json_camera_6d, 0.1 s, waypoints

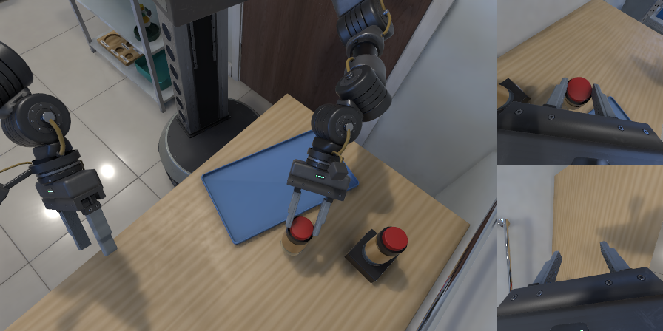R -250 127 551, 28 92 27, -78 5 62, 73. L 109 118 675, -27 95 17, -95 -29 10, 45. Base. Camera 776, 5 -49 -87
{"right": {"position": [-0.250, 0.127, 0.551], "rotation": [-0.559, 0.391, -0.731, -0.779, 0.054, 0.624], "gripper": 0.073}, "left": {"position": [0.109, 0.118, 0.675], "rotation": [-0.140, 0.135, -0.981, -0.953, -0.286, 0.097], "gripper": 0.045}, "base": [0.000, 0.000, 0.000]}

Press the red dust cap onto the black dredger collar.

{"right": {"position": [-0.250, 0.127, 0.551], "rotation": [-0.565, 0.387, -0.729, -0.777, 0.048, 0.628], "gripper": 0.073}, "left": {"position": [0.109, 0.118, 0.675], "rotation": [-0.140, 0.134, -0.981, -0.953, -0.286, 0.097], "gripper": 0.029}, "base": [0.000, 0.000, 0.000]}
